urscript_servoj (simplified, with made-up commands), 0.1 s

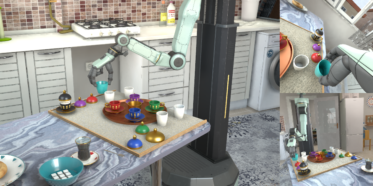R joints 19 6 113 5 -82 -6, 586 -133 94, 2 0 -100, 98 -19 2, 60, tips 19 17 149, 31 96 150, 8 95 150, -13 50 70. Torso joints 616. Base. Camera 1379 1518 671, -50 -80 -33, -85 53 0
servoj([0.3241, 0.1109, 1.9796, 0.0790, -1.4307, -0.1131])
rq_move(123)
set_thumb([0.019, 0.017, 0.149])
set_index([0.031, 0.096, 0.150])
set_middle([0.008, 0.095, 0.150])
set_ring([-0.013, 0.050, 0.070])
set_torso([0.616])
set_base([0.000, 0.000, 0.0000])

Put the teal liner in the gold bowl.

servoj([0.3243, 0.1116, 1.9796, 0.0794, -1.4320, -0.1131])
rq_move(155)
set_thumb([0.019, 0.028, 0.148])
set_index([0.030, 0.090, 0.150])
set_middle([0.008, 0.090, 0.149])
set_ring([-0.013, 0.051, 0.068])
set_base([0.000, 0.000, -0.0001])
